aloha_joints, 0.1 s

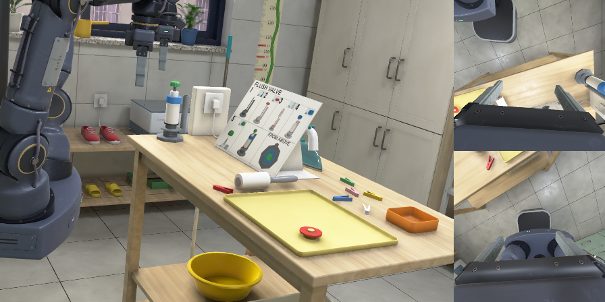R joints -49 22 9 80 -14 96 58, 305 42 342, 0 0 -100, 0 -100 0, 110. L joints 16 2 -3 75 -19 96 -22, 361 435 333, 0 0 -100, 0 100 0, 110. Torso joints 437. Base. Camera 331 -1429 566, 14 96 -26, 99 -11 12
[0.280, 0.039, -0.047, 1.306, -0.331, 1.675, -0.382, 1.00, -0.854, 0.377, 0.153, 1.400, -0.241, 1.668, 1.018, 1.00, 0.437, 0.000, 0.000, 0.000]

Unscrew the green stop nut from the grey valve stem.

[0.282, 0.040, -0.048, 1.304, -0.329, 1.676, -0.384, 1.00, -0.856, 0.380, 0.153, 1.395, -0.242, 1.671, 1.019, 1.00, 0.437, 0.010, 0.043, 0.029]
